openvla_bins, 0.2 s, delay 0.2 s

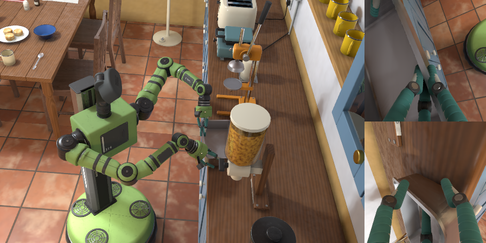R 164 188 1930, 76 45 47, -54 84 7, 56. L 109 65 2062, -2 99 12, -100 -1 -8, 7. Camera 1501, 6 -73 -69

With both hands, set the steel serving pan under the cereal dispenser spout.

128 128 128 128 128 128 41 128 128 128 128 128 128 0
